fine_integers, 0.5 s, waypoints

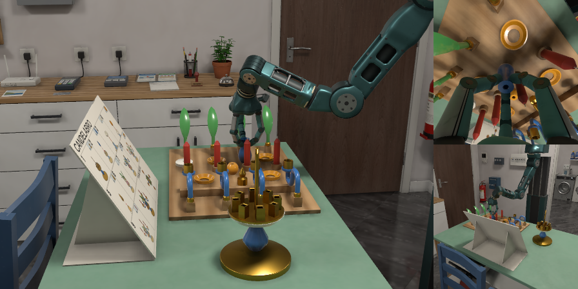R 513 -183 88, 0 0 -100, -17 98 0, 17, tips 0 -16 151, 15 9 151, -15 9 151. Base. Camera 718 1241 571, -8 -94 -32, -100 9 -1
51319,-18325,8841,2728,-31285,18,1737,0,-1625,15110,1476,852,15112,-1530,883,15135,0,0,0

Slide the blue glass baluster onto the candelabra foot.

53582,-18270,17214,3455,-31874,843,247,0,669,13765,-1394,-802,13003,1376,-812,13003,19,0,-4
